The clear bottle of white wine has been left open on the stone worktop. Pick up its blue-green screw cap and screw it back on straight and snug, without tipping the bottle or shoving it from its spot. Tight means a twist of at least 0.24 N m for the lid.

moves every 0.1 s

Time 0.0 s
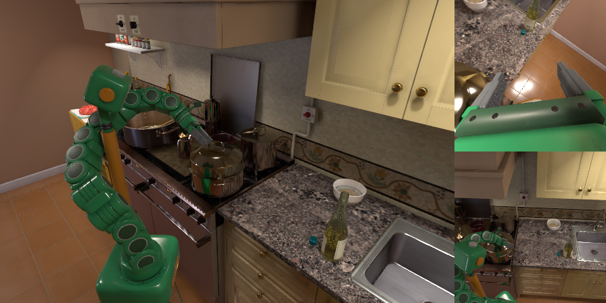C528 R479631517568563463485462409094e374608516

hold
R496495501503501499500
R490488504506501499500
R480475511513502497500
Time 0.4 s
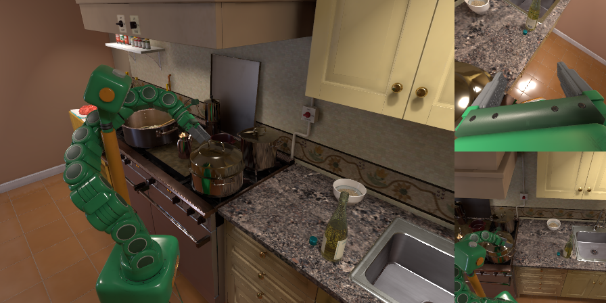C528 R476627518569565467484469406094e372607515

R469460519520504495500
R467457520521504495500e479476485
R473464517518503496500
R477470515515502496500
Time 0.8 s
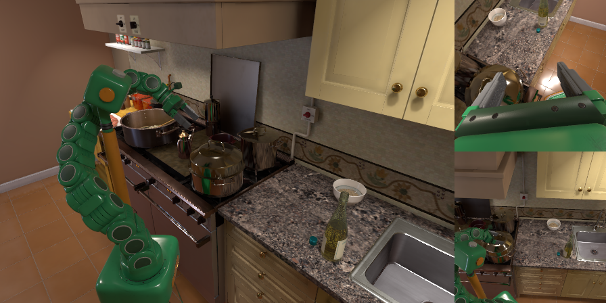C528 R463610527572567482477498403094e363598509

R479471514514502496500e486494501
R478468516515503496500
R468454523523504495500
R456440528531504494500
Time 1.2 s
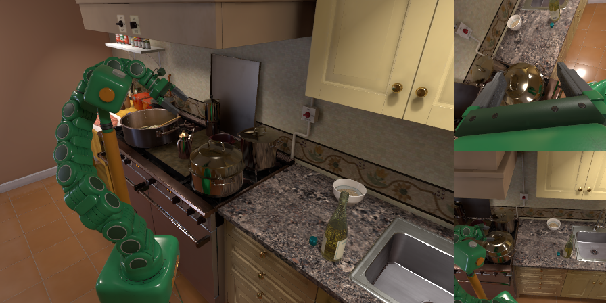C528 R450593536577564498473529408094e356593508

R452433528535503495500e480474478
R454433525537502497500e486472472
R456433520542500503500e494469461
R455430514547495509500e500468451
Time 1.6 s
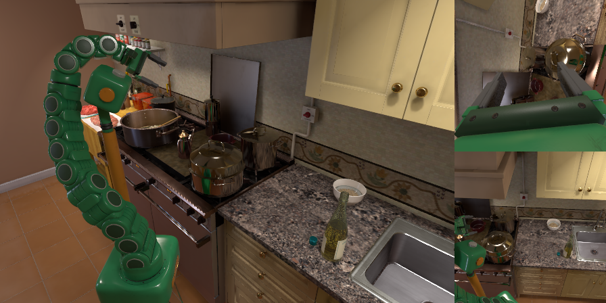C528 R430563546578555532471576442094e350581496

R462433506548489516500e509469442
R473441499545483523500e520473437
R486451494541478528500e532477436
R497459491536475530500e541483439
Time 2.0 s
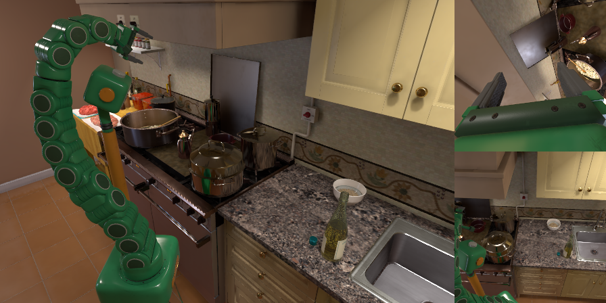C528 R419539546545540580449585486094e358569470

R510469491533473531500e551488443
R522479494530472531500e561494450
R532493501526475529500e562500462
R537509508521480525500e558506475
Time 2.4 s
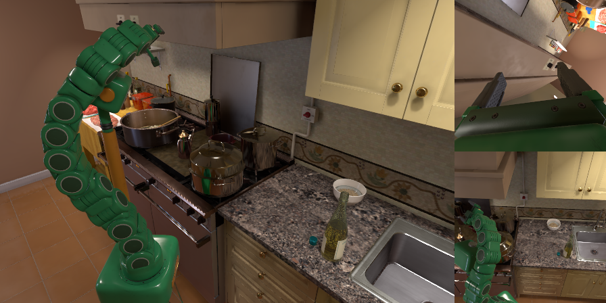C528 R429532544497510600420559492094e382566449

R538517512518484522500e556509483
R540527517515488521500e555512489
R545540524513493522500e554516496
R549551527510497522500e554519500
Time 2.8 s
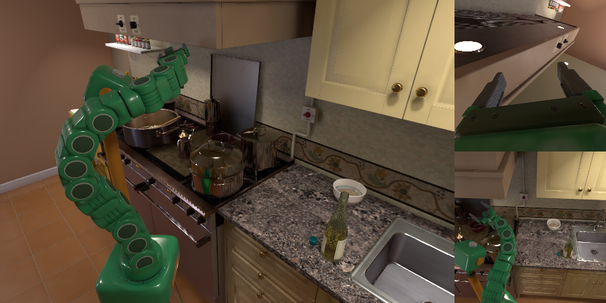C528 R448546552483483597406533489094e407571443

R555559527507502523500e552522502
R561564524505507524500e550524503
R566565517502512524500e544524502
R570564509498515524500e537522501
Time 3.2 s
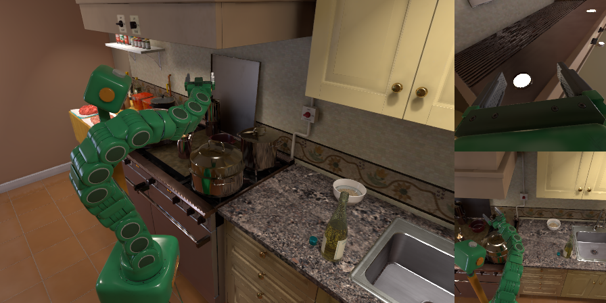C528 R475574561502472596400498502094e430582443

R574564502496516524500
R575566496494518523495
R572565489492519521500
R570567482490520520493
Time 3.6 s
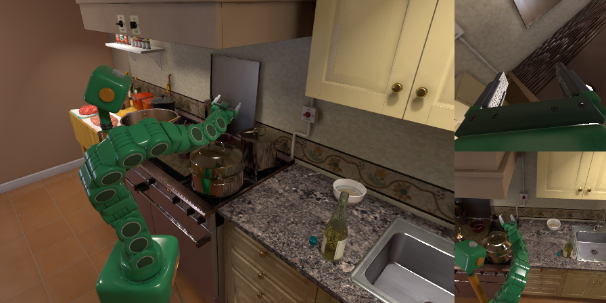C528 R506603557534485593410466528085e443590444

R569569476488520520500e511504511
R567568471487521518495e509500517
R565566464487522516500e508498521
R562564458487523516496e508497526
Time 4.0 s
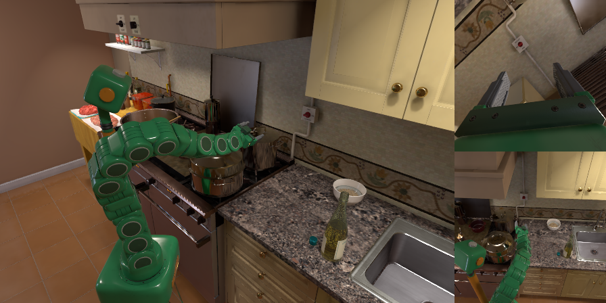C528 R534633543561513578434453559076e448591450

R561563453486523516500e511497529
R558563449485523515496e516498533
R555564445485524516500
R551563444485524517496
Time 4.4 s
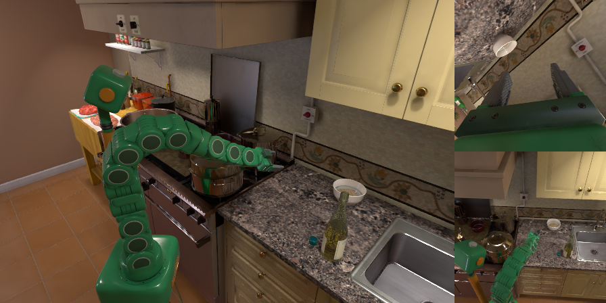C528 R558662521575544550470456585068e457592460

R547566444485524518500
R542562447485523517500
R536560451486522517500
R531554457487520516496
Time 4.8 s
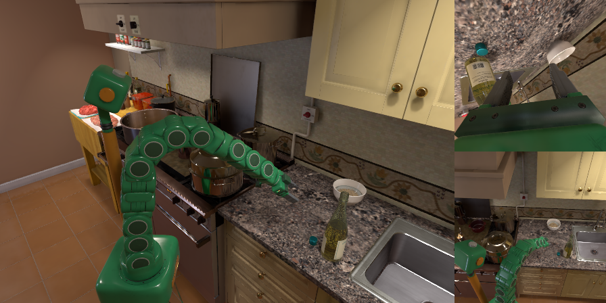C528 R574689498569571515509471595064e475597472

R528548463487517515500
R525546466488516514500
R523540470489515512500e544525517
R520536475490512511500e541525514
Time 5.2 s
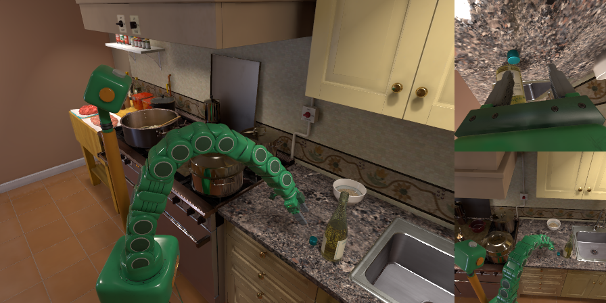C528 R584709485553584489534491594064e495607479

R516525481492509508500e531520512
R511516488495506505500
R506508494497503502500
R503504497
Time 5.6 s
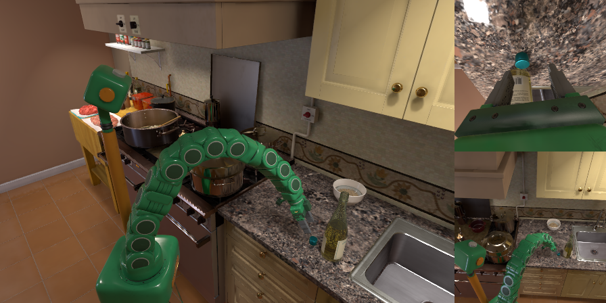C528 R587716480546587480541500591064e505614482

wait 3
R500499500
hold
R500499500
R501499500
hold
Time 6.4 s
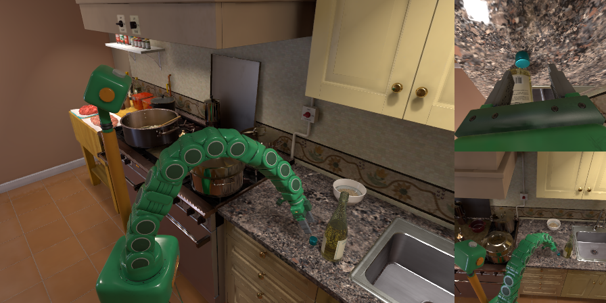C528 R588715480546587480541500591064e505614482

hold
hold
R496502494
R495506489500500500488
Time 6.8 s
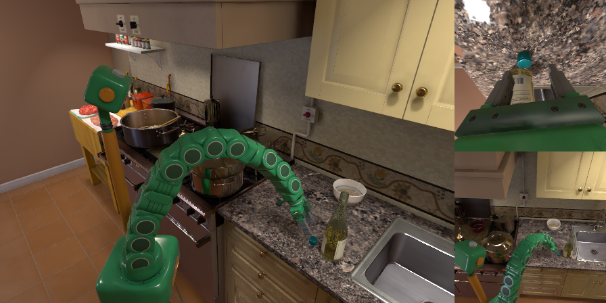C528 R587716478546587480541500591064e505614482

R502515488
R509524490500500500485
R511524492
R510519494
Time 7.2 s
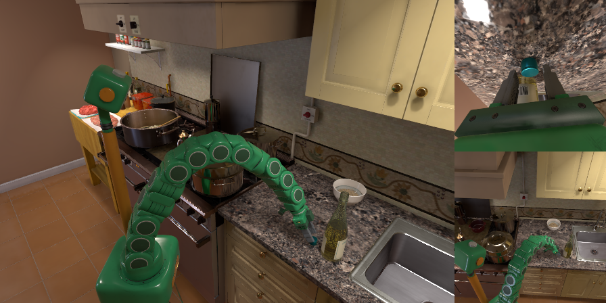C528 R590725474546587480541500591045e510620480

R507513496
R504508499500500500500
R502504500
hold
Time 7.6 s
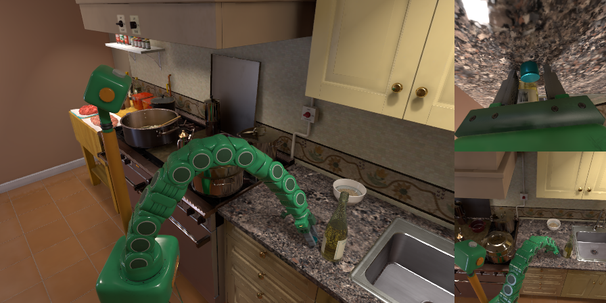C528 R592729473546587480541500591045e513623480

R500500500500500500460
R500499500500500500460
R500499500500500500460
hold
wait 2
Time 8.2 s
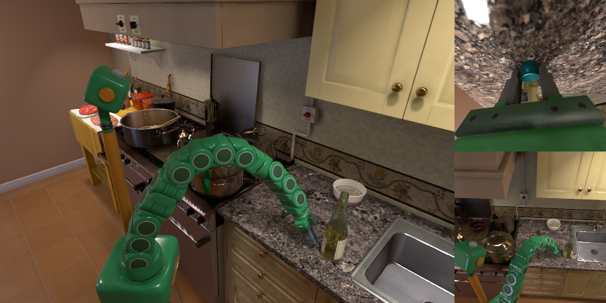C528 R592728473546587480541500591034e513623480

R499494500500499500500
R498486500500498500500
R497472499500497500500
R496460498500495500500
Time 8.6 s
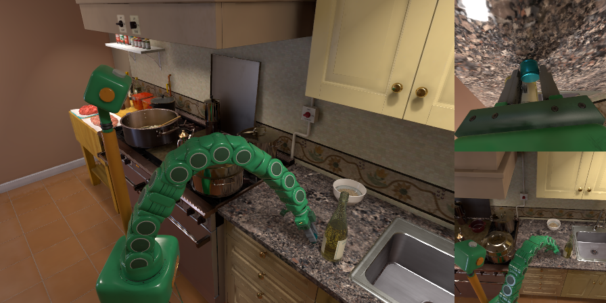C528 R591722473546587481538500592034e510618478

R495450497500493500500
R495444496500492500500
R496442496500491500500
R497441494499490500500e479474468
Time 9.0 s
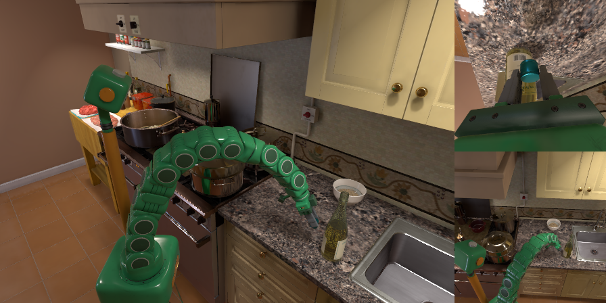C528 R589699472548587487526499596034e500605467

R499441492499489500500
R499443489500489501500
R500442487500488500500
R503442486500486500500
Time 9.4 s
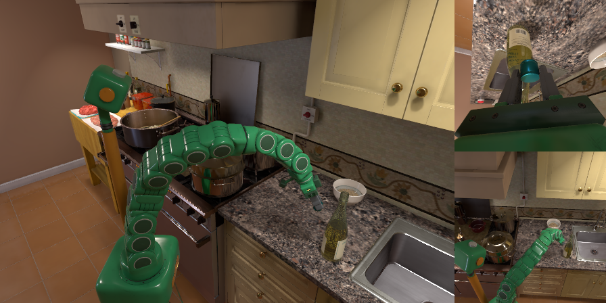C528 R588673468550587496509499600034e492596452

R505445483499484500500
R508449480499482500500
R512458481499481500500e507496486
R515468483499481499500e514499493
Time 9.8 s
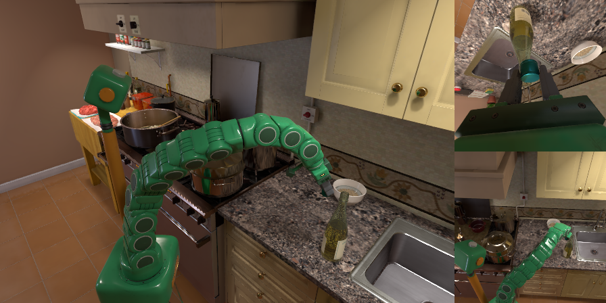C528 R591651460548587510482499598034e491592443

R516474485500481499500e520503497
R516482490500482500500e524507500
R517491495500483499500e528511504
R518496499500483499500e530516505
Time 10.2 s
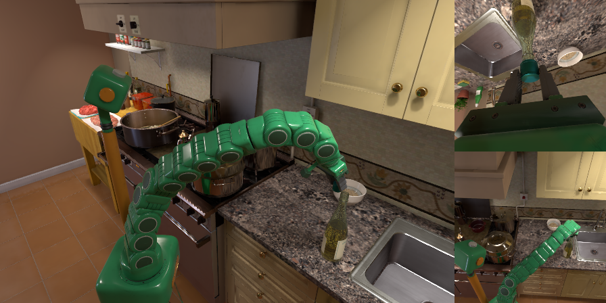C528 R598643455544587523455499589034e501595443

R517501503499484500500e532518506
R516504507499485500500e531519506
R513505508500489500500e524516503
R508503507501493499500
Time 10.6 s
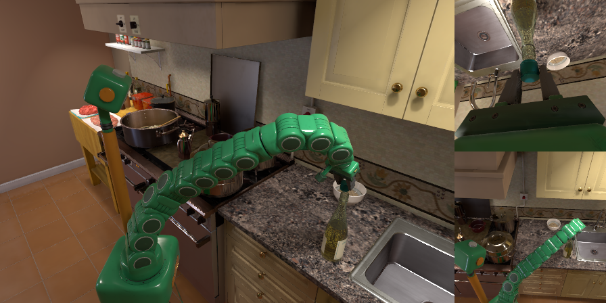C528 R605644457539587531437500578034e514603445

hold
R500501501500499500500
hold
R500500500
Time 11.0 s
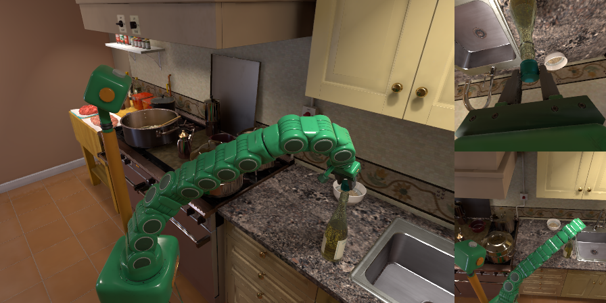C528 R606644458538587532435500576034e515604445

hold
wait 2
R500500499
hold
hold
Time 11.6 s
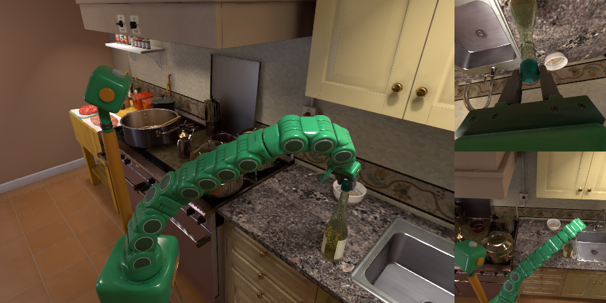C528 R606644458538587532435500576034e516604445

hold
R500501500
R500502500
R501503501
R501504501
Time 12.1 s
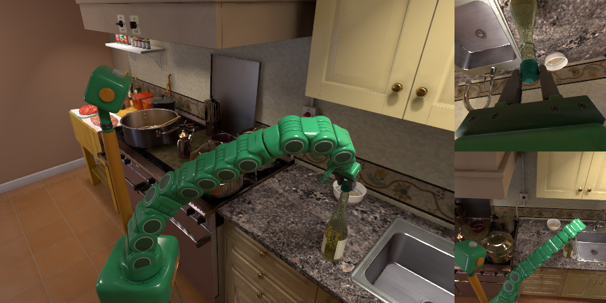C528 R606645458538587532435500576034e516604445

R501505501
R501505500
R502504500
R502503501
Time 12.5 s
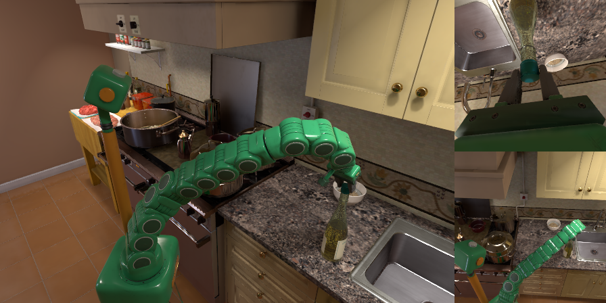C528 R607648458538587533435500576034e516604444

R501504501
R500505500
R500505500
R500505500
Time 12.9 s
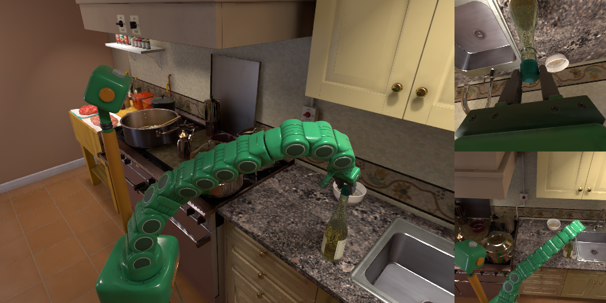C528 R607650458538586532435500576034e515604444

R500506500
R499506500
R500500500
hold
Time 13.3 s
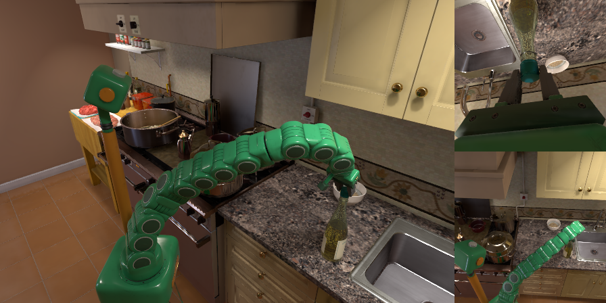C528 R607651458538587533435500576034e515604443

hold
hold
hold
hold
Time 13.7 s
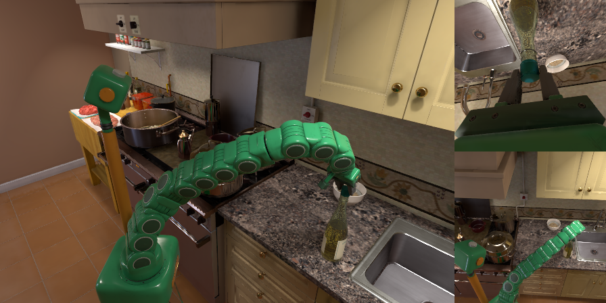C528 R607650458538587532435500576034e515604444

hold
R499499500
R499498501
R500499501
R500501500
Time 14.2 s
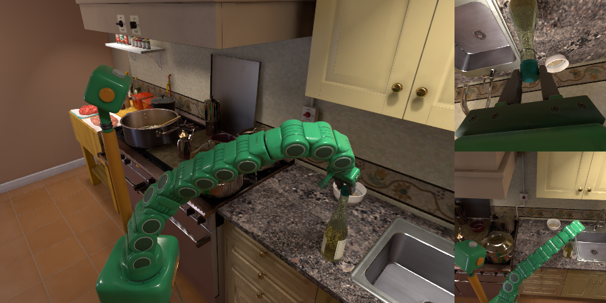C528 R607650459538587532435500576034e515604444

R500503500
R500504500
R500504500
R500504500
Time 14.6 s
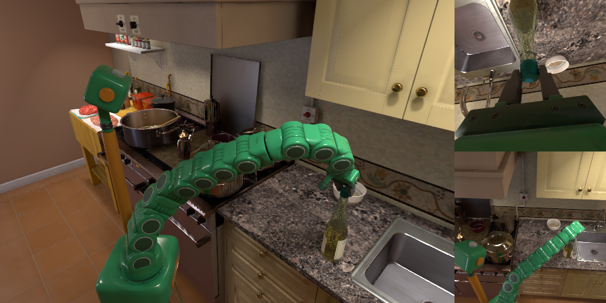C528 R607652459538587532435500576034e514604443

R500504500
R500504500
R500505500
R500505500
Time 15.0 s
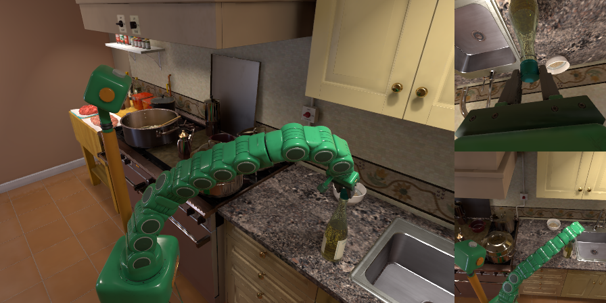C528 R607654459538587532435500576034e514604443

hold
hold
hold
R500501500500503500500
R500503499500507500500
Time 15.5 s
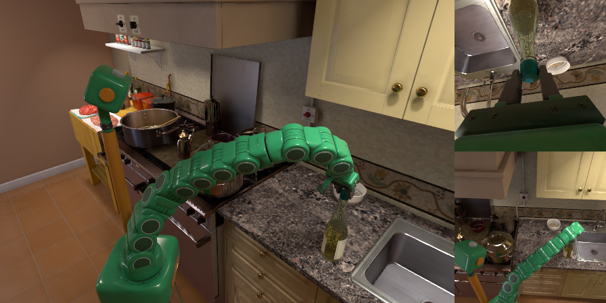C528 R607655459538587532436500577034e514604443

R501504499501512500500
R501504499500517500500
R501504500500519500500
R501504500500519501500
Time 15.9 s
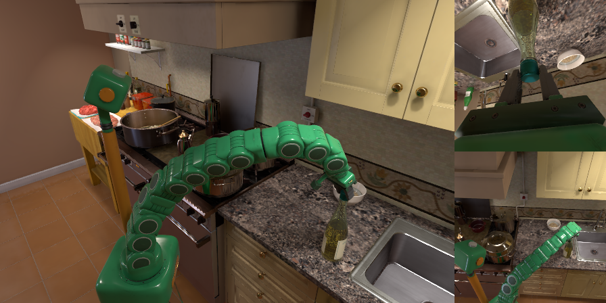C528 R607655458545586523455500589034e509600444

R501503500500519501500
R501504500500519500500
R500504500500520500500
R501503500500520501500
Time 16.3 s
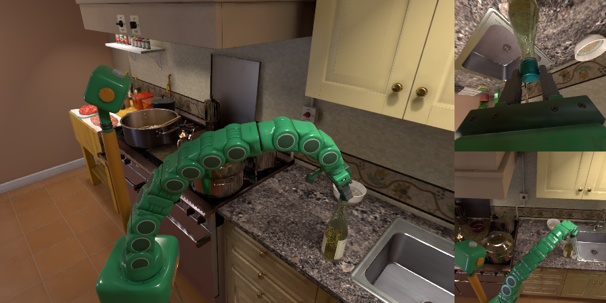C528 R607655458550586508483500599034e506596450

R501503500500519501500
R500503500500519500500
R500503500500520500500
R500503500501519500500
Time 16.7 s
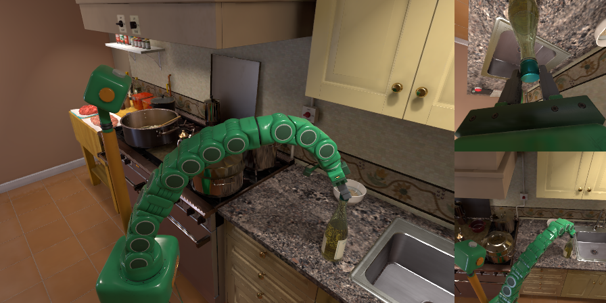C528 R607655458550586493513500599034e506595458

R500503500501519501500
R501502500501520501500
R500502501500520500500
R500503500501519500500
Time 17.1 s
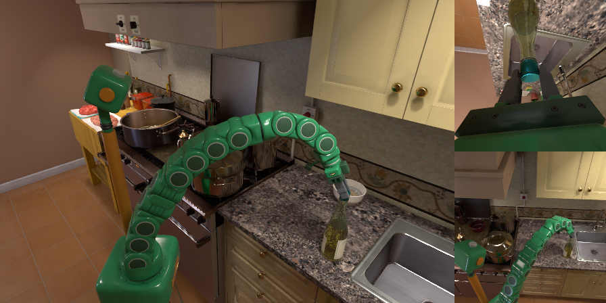C528 R607655457546586479541500591034e508597467

R500503500501519500500
R500503500501519500500
R500503500501520501500
R500503500501520500500
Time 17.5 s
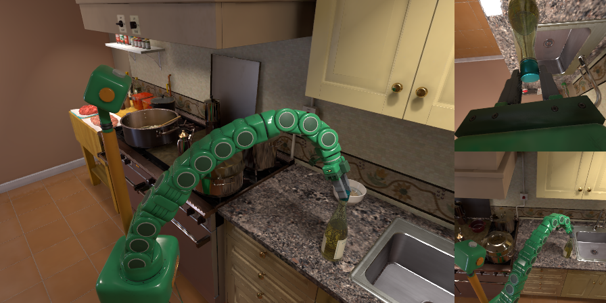C528 R607655457538586467566500575034e514601474

R500503500501518500500
R501503500501514500500
R501503500501510500500
hold
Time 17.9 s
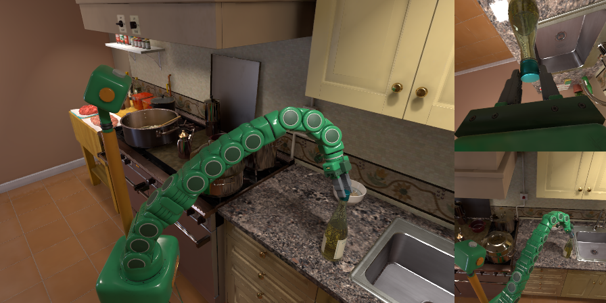C528 R607655457530586459580500560034e520606478

hold
R500502500501500500516
hold
R500499501501496500500
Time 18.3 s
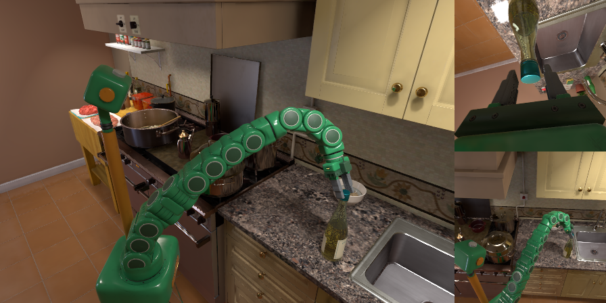C528 R607656457529587459581500559050e520606478

R500497501500490500500
R500498500500481500500
R501499500500473500500
R500498500500466500500
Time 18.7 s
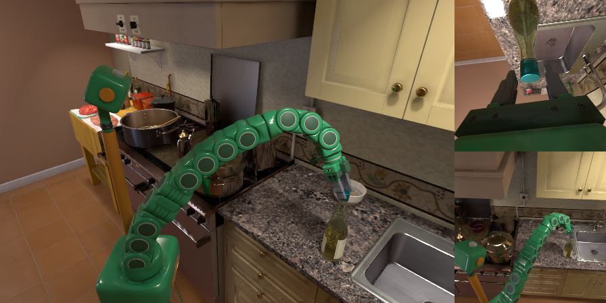C528 R607656457539587469562501578050e513600473

R500499501500461500500
R500498501501459499500
R500499501501459499500
R500500502500459500500
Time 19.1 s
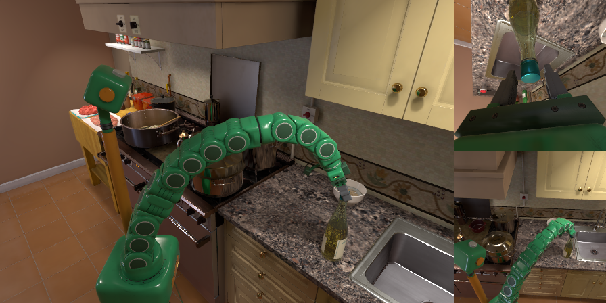C528 R607656458550587497507500600050e506595457

R499499501500460500500
R499499500500462500500
R500500500500462500500
R500500500500464500500
